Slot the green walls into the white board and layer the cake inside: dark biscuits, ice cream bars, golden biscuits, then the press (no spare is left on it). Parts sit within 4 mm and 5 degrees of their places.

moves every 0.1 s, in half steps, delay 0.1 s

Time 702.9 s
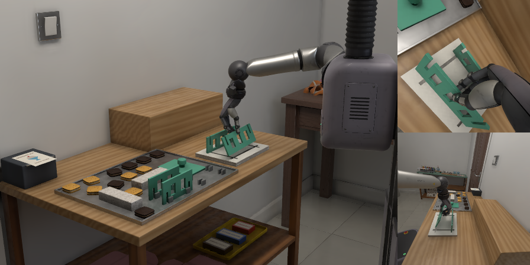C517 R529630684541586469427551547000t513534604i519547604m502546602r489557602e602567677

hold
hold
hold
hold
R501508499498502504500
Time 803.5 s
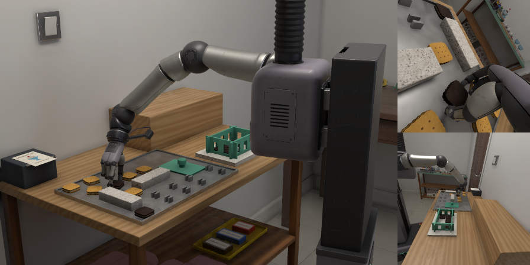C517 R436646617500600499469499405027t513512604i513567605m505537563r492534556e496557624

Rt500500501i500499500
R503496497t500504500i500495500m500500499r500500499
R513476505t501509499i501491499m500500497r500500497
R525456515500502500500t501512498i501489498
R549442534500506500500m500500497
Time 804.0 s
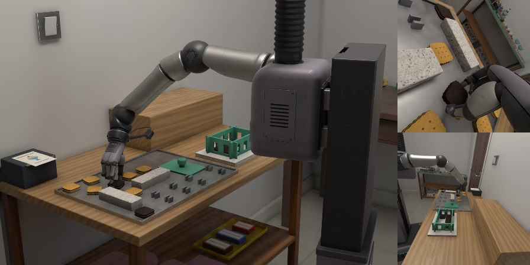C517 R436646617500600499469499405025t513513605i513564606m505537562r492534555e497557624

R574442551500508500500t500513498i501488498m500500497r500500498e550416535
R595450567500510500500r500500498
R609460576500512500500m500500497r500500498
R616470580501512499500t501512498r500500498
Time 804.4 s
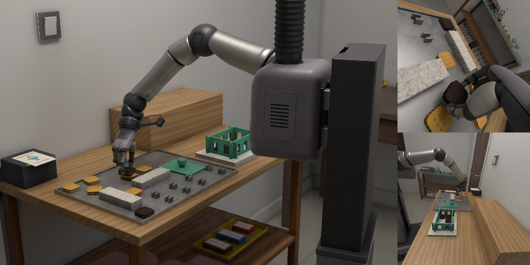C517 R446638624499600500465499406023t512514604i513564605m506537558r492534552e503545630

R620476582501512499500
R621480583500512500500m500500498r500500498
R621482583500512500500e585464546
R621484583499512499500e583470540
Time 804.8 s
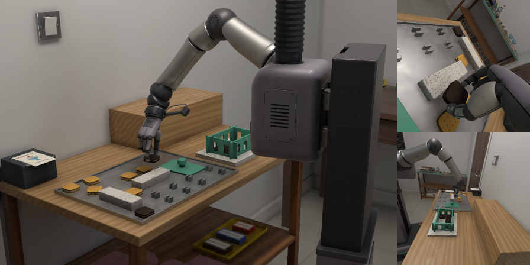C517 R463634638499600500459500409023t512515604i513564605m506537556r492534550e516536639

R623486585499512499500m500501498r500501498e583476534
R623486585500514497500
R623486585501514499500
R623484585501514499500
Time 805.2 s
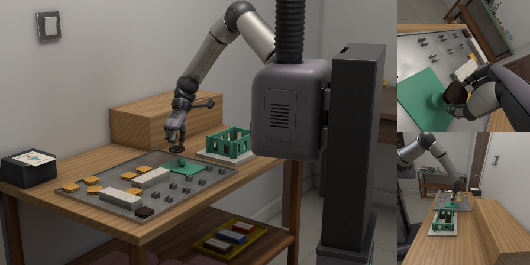C517 R482631652499600500453499412024t512515604i513564605m506538553r492535547e530532645

R623484585500512500500
R623484585500512500500e572498520
R621486586499512499500e563504517
R618488583500512497500e558508517
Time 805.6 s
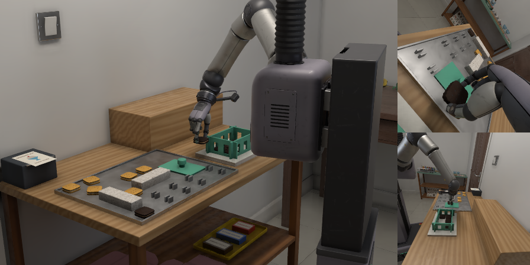C517 R501629666499600500446499416024t512515604i513564605m506538553r492535547e543530649

R617488582501512499500e555514517
R614490579501512499500
R609494576500512500500
R593502566500510500500
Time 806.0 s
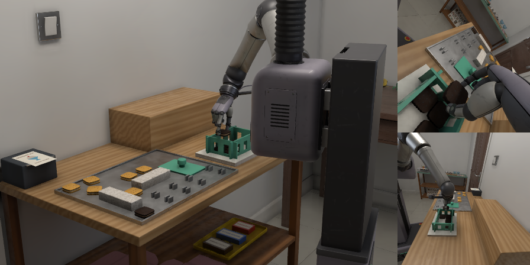C517 R520627679499600500441500419024t512515604i513564605m506538553r492535547e552532652

R574508551501508499500
R547508532
hold
R510502504
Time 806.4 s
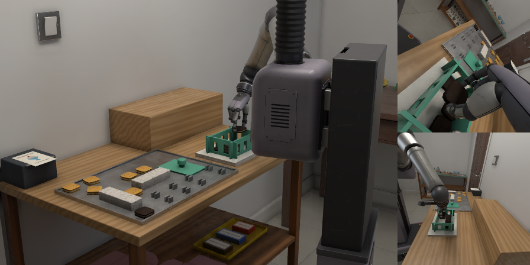C517 R532628689499600500437500422024t512515604i513564605m506538553r492535547e558536655

hold
hold
hold
hold
hold
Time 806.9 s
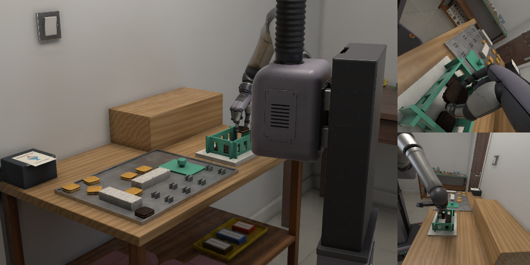C517 R534628690500600500437500423024t512515604i513564605m506538553r492535547e558537655

R497498497
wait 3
R497514497499500501500
R497532497
R500552497
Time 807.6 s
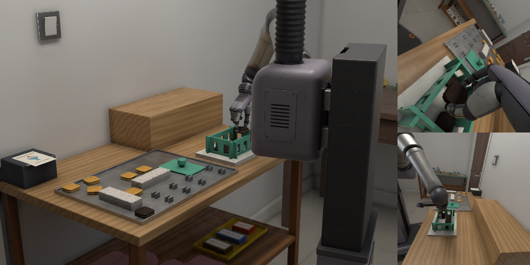C517 R533629690499600500437500423024t512515604i513564605m506538553r492535547e558537655

R503564497
R503562497
R502552496
R502542496500502500500
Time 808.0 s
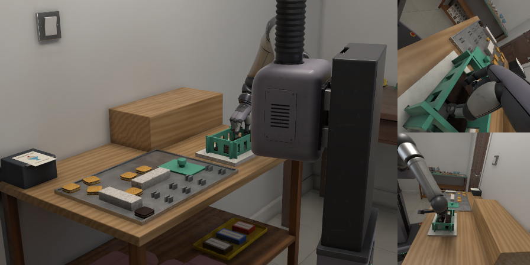C517 R533639689499600499437499423024t512515604i513564605m506538553r492535547e559544658

R502532496
R500520497
hold
hold
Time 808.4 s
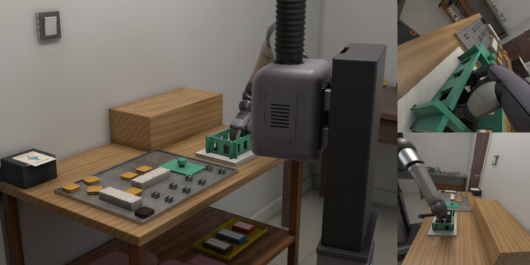C517 R534644689499600499436499423024t512515604i513564605m506538553r492535547e559548659

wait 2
R500500497t501506499i501494499
R500502497501500499500t500499500i500499500
R497498494510498490500t500498500i500502500e478478494
R494492494523498481500t500498500i500503500
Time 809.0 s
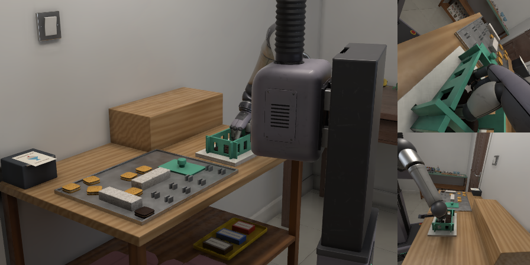C517 R534645689500600500436499423026t512513604i513565605m506538553r492535547e559548659

R495488491532498472500t500497500i500504500
R495486491533500471500
R496488493526500478500m500499503r500499502
Rm500500505r500499504
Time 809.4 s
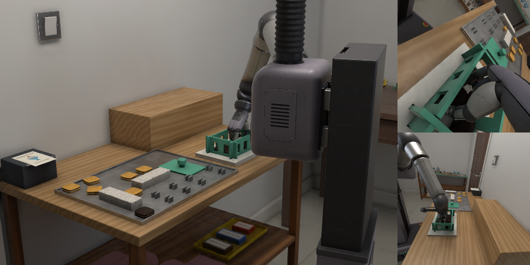C517 R533643689513598515438520424030t512510604i513569605m506538553r492535547e553540656

Rm500500505r500500506
Rm500500505r500499505
Rm500499504r500500504
Rm500499504
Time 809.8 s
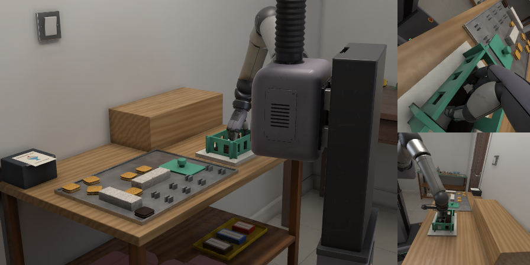C517 R533643689516597519439525425031t512510604i513569605m506537559r492534553e550537655

R501498499501500499500t500504500i500496500r500500502
R504498502506500494500t500505500i500495500
R507498507513500490500t500505500i500495500
R510498510516500488500t500504500i500495500
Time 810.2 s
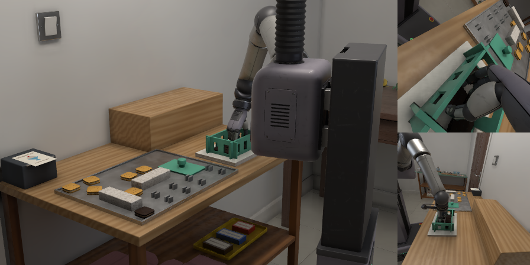C517 R534643689517596521439527425025t512513604i513565605m506536562r492534555e550537654

R512498513516500488500t500504500i500495500
R511498512t500504500
R511500512t501500500i500499500
Rt500504499i500495499m500500499r500500499
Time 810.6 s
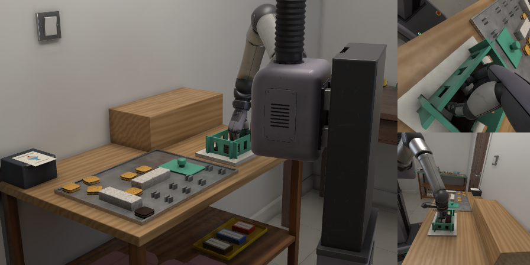C517 R535643691523593528441536428018t513517604i513560605m506536562r492534555e547535653

Rt500502500i500499500m499500500r499500500
Rt500503500i500497500
Rt501507499i501493499m500500499r500500499
Rt500500501i500501500m500500501r501500500
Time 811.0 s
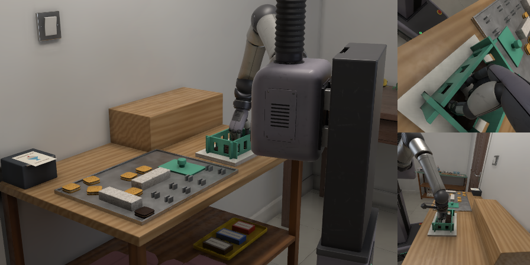C517 R536643692523593528441537428013t513521604i513557605m505536562r491534555e547536653

Rt500499500
Rr500500501
hold
R497496494
R496490493
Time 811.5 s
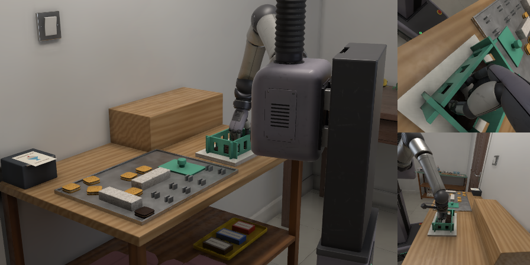C517 R536643692523593528441537428015t513520604i513559605m505536563r492534555e547536653

R496470493
R496448493
R489422483
R478406466499500501500
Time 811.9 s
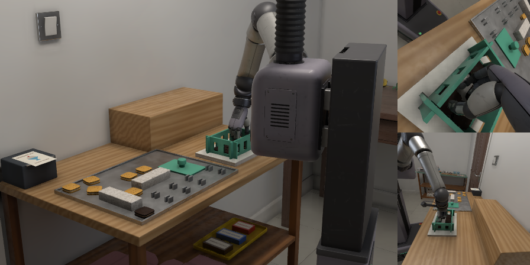C517 R536639691523593528441537428015t513520604i513559605m505536563r492534556e547533652

R460412438496500504500e486426442
R447430413493500504500
R434456391491500505500
R426478380491502505500
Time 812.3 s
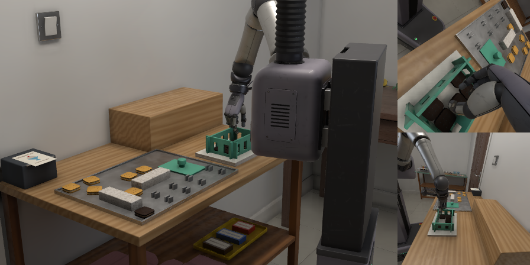C517 R531626684522594527441535427015t513520604i513559605m505536563r492534556e546522644

R422498372490500507500
R419510370490500507500
R418516368491500508500e478486477
R418518368491500508500e475492482
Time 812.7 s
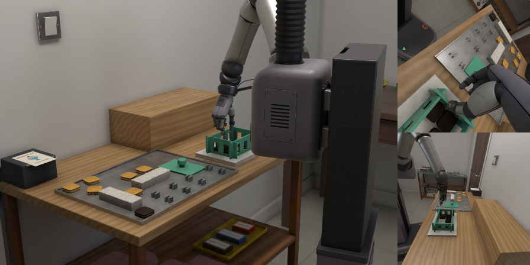C517 R519625665519596523440529426015t513520604i513559605m505536563r492534556e543516637

R419520367491500508500e475498488
R419522367489500508500e473506495
R419522367489502508500e470512501
R419522367489502508500e466518505
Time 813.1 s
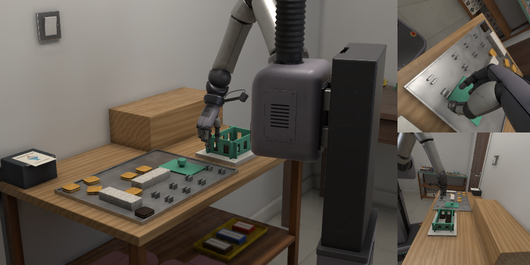C517 R506628644515597518438523425015t513520604i513559605m505536563r492534556e539515634

R419520367490502510500
R419520367490500510500
R419520367490500510500
R419522367491500508500
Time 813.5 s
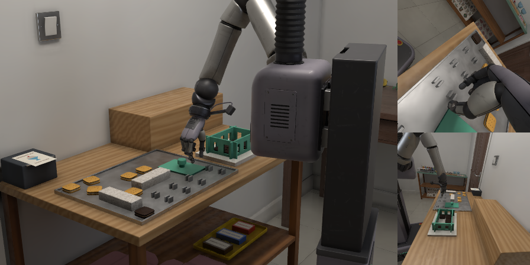C517 R493632623511599513437517424015t513520604i513559605m505536563r492534556e533518635

R418522368491500508500
R417520367490500510500
R417520367490502510500
R417520367490502510500
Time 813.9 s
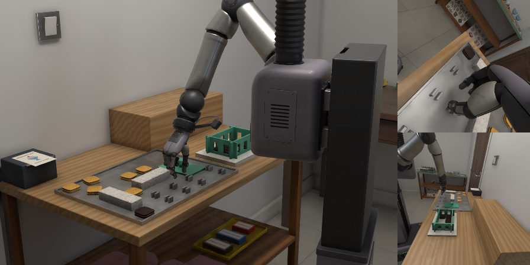C517 R481635603507599508437511423015t513520604i513559605m505536563r492534556e523525636

R415522368490502510500
R418522371490502510500
R429518385490500510500e434572477
R441514407e448558478
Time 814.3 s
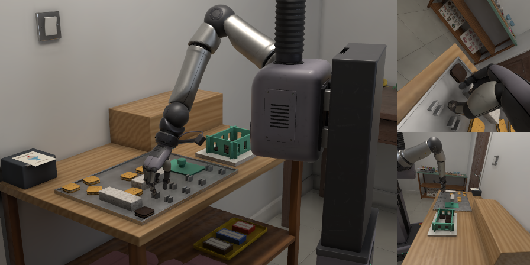C517 R468639582503600503436504423015t513520604i513559605m505536563r492534556e511535633

R462508440494500506500e468542487
R480504467
hold
hold
